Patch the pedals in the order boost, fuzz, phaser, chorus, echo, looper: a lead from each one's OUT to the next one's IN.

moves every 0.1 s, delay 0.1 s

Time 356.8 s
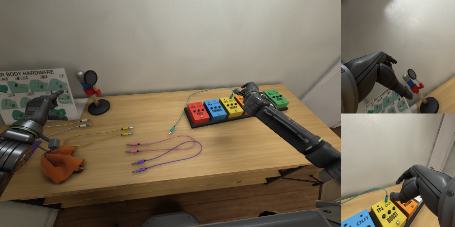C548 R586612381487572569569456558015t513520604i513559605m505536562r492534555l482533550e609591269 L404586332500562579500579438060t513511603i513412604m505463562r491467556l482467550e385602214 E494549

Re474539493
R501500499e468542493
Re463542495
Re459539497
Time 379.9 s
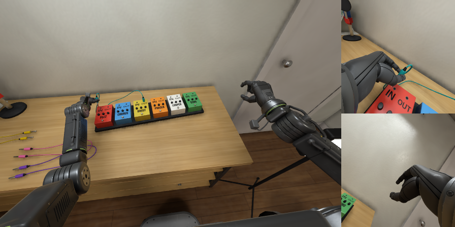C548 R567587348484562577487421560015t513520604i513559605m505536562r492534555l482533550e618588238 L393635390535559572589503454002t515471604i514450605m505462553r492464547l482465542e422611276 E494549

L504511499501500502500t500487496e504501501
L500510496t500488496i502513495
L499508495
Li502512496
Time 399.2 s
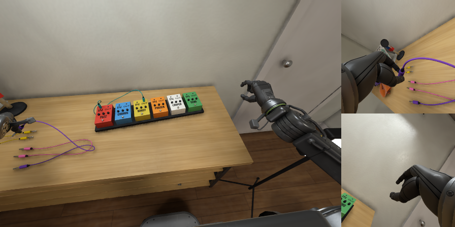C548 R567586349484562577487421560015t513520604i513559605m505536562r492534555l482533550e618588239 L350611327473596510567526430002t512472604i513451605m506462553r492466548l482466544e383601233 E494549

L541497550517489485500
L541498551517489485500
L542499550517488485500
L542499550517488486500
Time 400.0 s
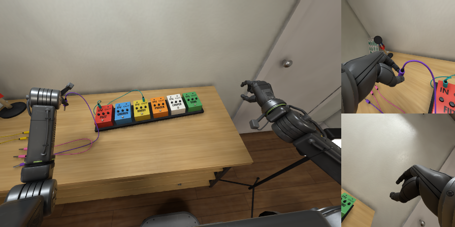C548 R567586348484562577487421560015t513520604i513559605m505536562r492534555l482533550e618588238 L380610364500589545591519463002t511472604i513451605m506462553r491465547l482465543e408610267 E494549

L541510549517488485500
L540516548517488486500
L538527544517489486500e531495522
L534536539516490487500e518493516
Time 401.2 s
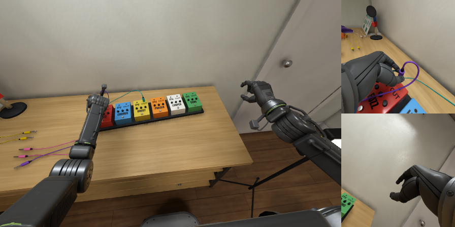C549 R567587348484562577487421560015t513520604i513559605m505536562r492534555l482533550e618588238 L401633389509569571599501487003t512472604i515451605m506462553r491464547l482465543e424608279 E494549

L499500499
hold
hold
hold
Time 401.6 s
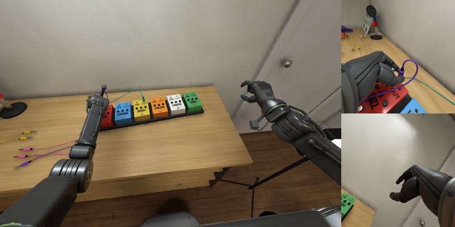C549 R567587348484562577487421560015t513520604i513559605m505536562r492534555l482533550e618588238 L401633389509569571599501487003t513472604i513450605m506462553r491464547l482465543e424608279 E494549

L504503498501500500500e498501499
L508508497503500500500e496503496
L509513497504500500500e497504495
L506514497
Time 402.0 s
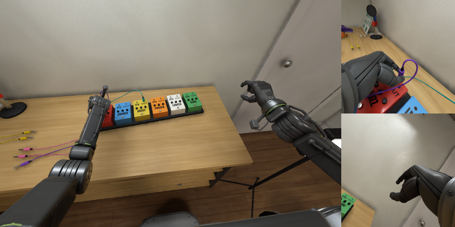C549 R567586348484562577487421560015t513520604i513559605m505536562r492534555l482533550e618588238 L403635389509568573599501487003t513472604i513450605m506462553r491464547l482465543e423609278 E494549

L503513498502500499500
L500510498
L500506499
L499503499
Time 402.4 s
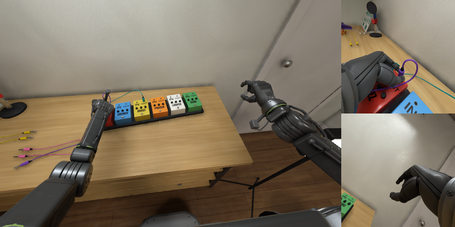C549 R567586348484562577487421560015t513520604i513559605m505536562r492534555l482533550e618588238 L403639389509566574599501487003t513472604i513450605m506462553r491464547l482465543e424610277 E494549

Lt500491498
L500500499
hold
hold
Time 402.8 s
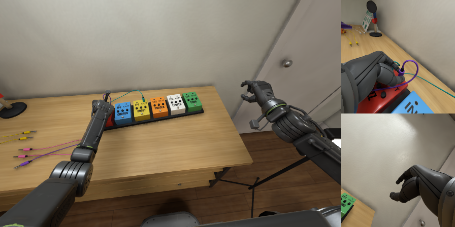C549 R567586348484562577487421560015t513520604i513559605m505536562r492534555l482533550e618588238 L403640389510566574599500487003t512472604i513450605m506462553r491464547l482465543e424610277 E494549

hold
L499501499t501489496i502511496
L499502499t501488496i502513496
L499504499t501487495i502513495
L499505499i502514495
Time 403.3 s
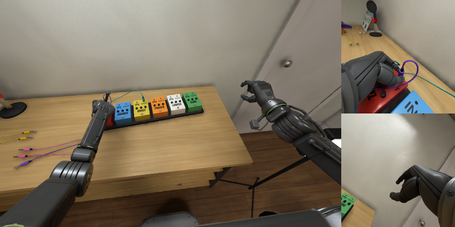C548 R567586348484562577487421560015t513520604i513559605m505536562r492534555l482533550e618588238 L403640389510567574599500487003t512472604i513451605m506462553r491464547l482465543e424610277 E494549

L499507499t502487496
L499508499t502485495i503515494
L499509499t501482494i503517493
L499509499500500500500t501479492i504520491
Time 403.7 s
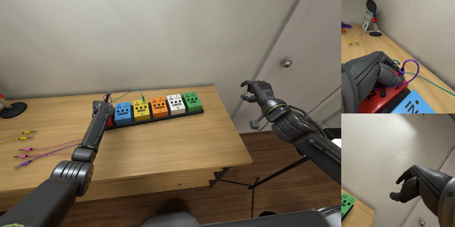C548 R567586348484561577487421560015t513520604i513559605m505536562r492534555l482533550e618588238 L403641389509566574599501487003t513472604i513451605m506462553r491464547l482465543e424610278 E494549

L499509499t501477490i504523489
Lt502474488i505525487
Lt503472486i506528485
hold
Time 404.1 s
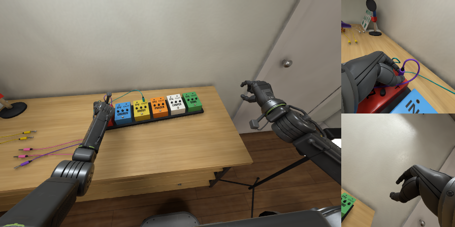C548 R567586349484561577487421560015t513520604i513559605m505536562r492534555l482533550e618588238 L403643389509566575599501487002t513471604i513451605m506462553r491464547l482465543e425610278 E494549

hold
L499502499t501479491i504522490
Lt500493498i501508498
L499501499t500501500i500500499
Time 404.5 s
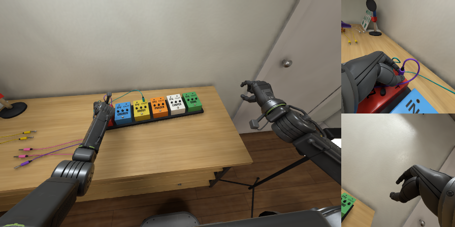C548 R567586349484561577487421560015t513520604i513559605m505536562r492534555l482533550e618588239 L403643389509566575599501487002t513471604i513450605m506462553r491464547l482465543e425610278 E494549

L499499499t500502500i500499500
L499493499498500500500t500502500i500499500
L500486499496499500500t500502500i500498500
L500481499495499500500t500502500
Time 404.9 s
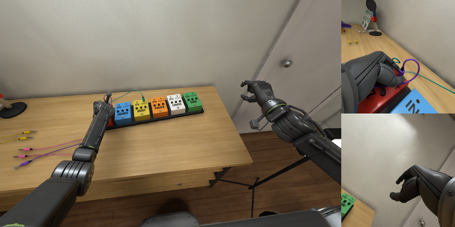C549 R567586348484562577487421560015t513520604i513559605m505536562r492534555l482533550e618588238 L403642389509567573599501487006t513474604i513448605m506462553r491464547l482465543e425609278 E494549

L500481499495499500500t500502500
L500486499497500500500i500499500m500500501r500500501l500500501
Li500499500m500501504r500501503l500500502
L499497499m500500505l500501502
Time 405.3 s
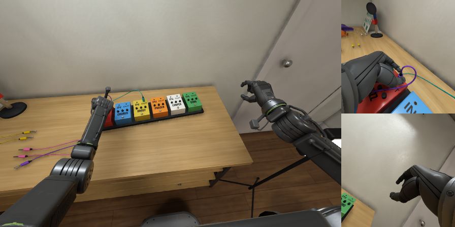C548 R567586348484561577487421560015t513520604i513559605m505536562r492534555l482533550e618588238 L404637389509571570599500487008t513475604i513447605m506462553r491464547l482465543e424608279 E494549

Lt500501500i500499500m500500503r500501505l501502504
Lm499500505r500501504l500501503
Lr500500503l500500503
Lt500496500i500504500m500501505r500501504l500500503
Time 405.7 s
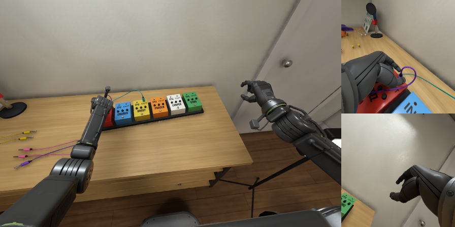C549 R567586348484562577487421560015t513520604i513559605m505536562r492534555l482533550e618588238 L404637389509571570599500487009t513476604i513445605m505463559r492466552l482467547e424608279 E494549

Lm500500503
Li500504500
Lt500497500i500505500
L499500499t499497500i500505500
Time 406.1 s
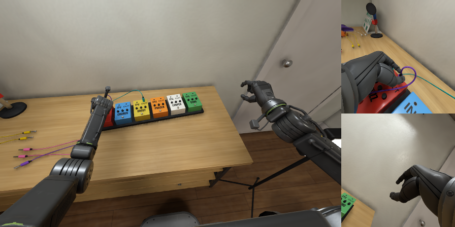C549 R567586348484562577487421560015t513520604i513559605m505536562r492534555l482533550e618588238 L404637389509571570599500487003t513472604i513449605m505463562r492467556l482467550e424608279 E494549

L499501499i500505500
L499503499t500497501i501506500
L500505499t500499501i500500499
L500507499t501496499i501506498m500500499r500500499
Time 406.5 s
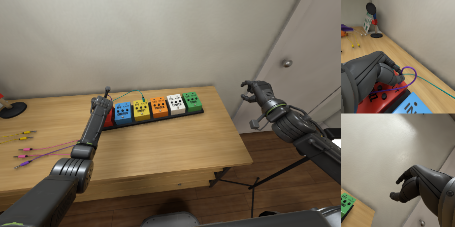C548 R567586348484561577487421560015t513520604i513559605m505536562r492534555l482533550e618588238 L403637389509570570599500487000t513470605i514453606m505463562r492467556l482467550e424608279 E494549

L500510500t501490496i502511495m500500497r500500498l501500498
L500511500t500486494i502516494r500500497
L500513500m500500497
L500515500t500486495i503515494m500500497r500500497l501500498
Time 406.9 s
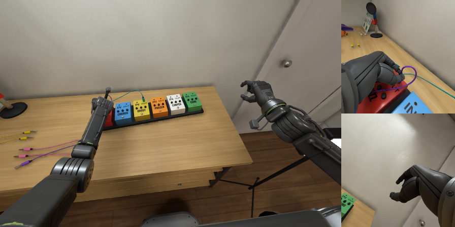C548 R567586349484561577487421560015t513520604i513559605m505536562r492534555l482533550e618588239 L403638390509570571599501487000t514469604i514455605m505463560r492467554l482467548e424608280 E494549

L500516500
L500514501
L500510500m500500497r500500498l500500498
hold
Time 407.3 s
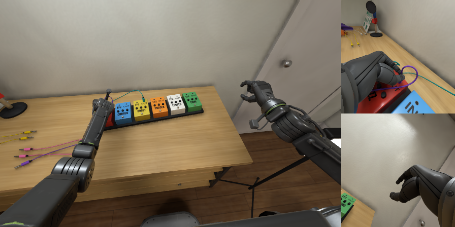C548 R567586349484561577487421560015t513520604i513559605m505536562r492534555l482533550e618588239 L403640390509570571599501487000t514469604i514455605m505463557r492467551l483467546e425608281 E494549

hold
Lm500500498r500499498l500499498
hold
L500506500
L500497498t500492497i501508497m500500501r500500501l500500501
L499486493t499502499i499496499m500500504r500500503l501502502
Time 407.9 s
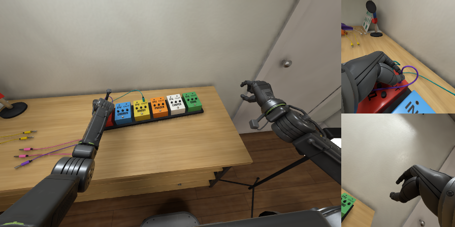C548 R567586349484561577487421560015t513520604i513559605m505536562r492534555l482533550e618588239 L403640390509570571599500487000t514469604i514455605m505463554r492466549l482466543e425608281 E494549

L496471481498501501500t499510500i499488500m500500507l500501504e485509483
L491457468496502503500t499511501i499487500r500500506
L483454459492504507500m500500504l500500503
L474459459488506511500r500499503l500501502
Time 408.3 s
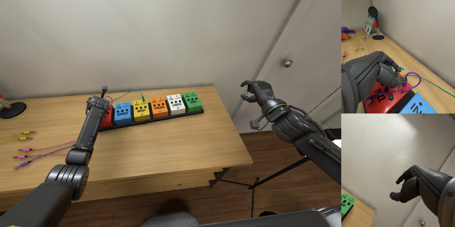C549 R567587348484562577487421560015t513520604i513559605m505536562r492534555l482533550e618588238 L402631382508572568599502486012t513478604i513444605m505463560r492466553l482467547e421611275 E494549

L466469462484508514500t500501500i500499500m500500502r500500501l500501502
L462477465482508515500
L460484464482508515500
L459488463482508515500l500499501e462489479
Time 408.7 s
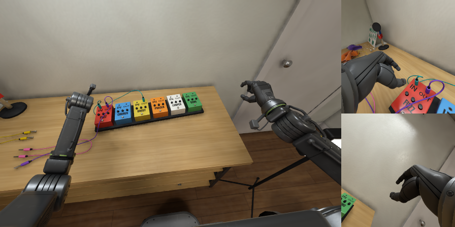C548 R567587348484562577487421560015t513520604i513559605m505536562r492534555l482533550e618588238 L391622370501584555596514477015t512480605i513441606m505463562r492466555l482468549e411611268 E494549

L459492462482508515500e463487477
L459495462482508515500
L459497463482508515500
L459498463482508515500
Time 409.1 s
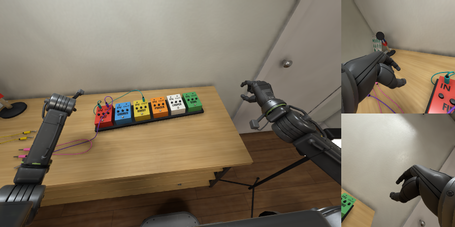C548 R567586348484561577487421560015t513520604i513559605m505536562r492534555l482533550e618588238 L377619358490592537590524465015t512480605i513441606m505463562r492466555l482467550e398607261 E494549

L459498464482508515500
L459499463482508514500
L459499463481509513500
L459500463480509512500
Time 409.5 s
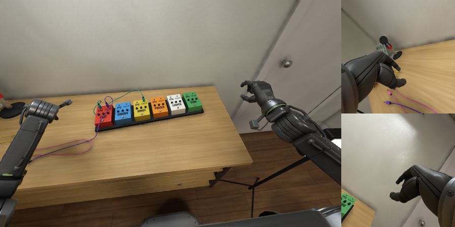C548 R567587348484561577487421560015t513520604i513559605m505536562r492534555l482533550e618588238 L363619345476595520581530451015t512480605i513441606m505463562r492466555l482467550e389602252 E494549

L459502463480509511500e474475474
L459505463480508511500e477474475
L460509464480508511500
L461514465480508511500
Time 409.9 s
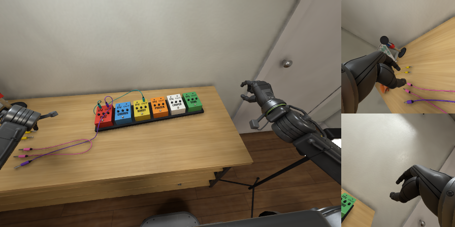C548 R567586349484561577487421560015t513520604i513559605m505536562r492534555l482533550e618588238 L347621332463593499570527434015t512480605i513441606m505463562r492466555l482467550e378592240 E494549

L463521466479508510500
L465527468479508510500
L469533471479509510500
L472539474480509510500
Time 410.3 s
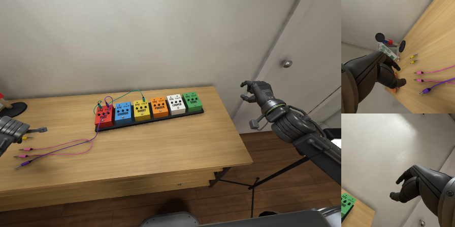C548 R567587349484561577487421560015t513520604i513559605m505536562r492534555l482533550e618588238 L336628322453587483562519424015t512480605i513441606m505463562r492466555l482467550e375588236 E494549

L476546477480509511500
L480550481481508510500
L485550485485506508500
L490545489490504505500
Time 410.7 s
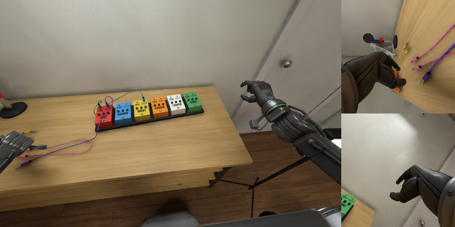C548 R567587349484562577487421560015t513520604i513559605m505536562r492534555l482533550e618588239 L327643314441575470552507415015t512480605i513441606m505463562r492466555l482467550e376590235 E494549

L494535492495503503500
L497525495
L498515496
L499508498
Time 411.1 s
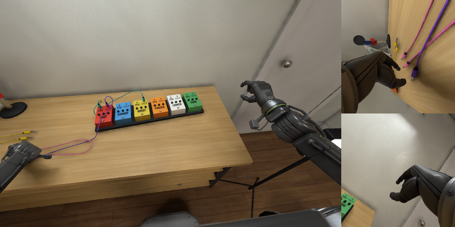C548 R567587349484562577487421560015t513520604i513559605m505536562r492534555l482533550e618588238 L324655312437571467549504413015t512480605i513441606m505463562r492466555l482467550e380596238 E494549

hold
hold
hold
L502508499500498500500
L503517499500496500500
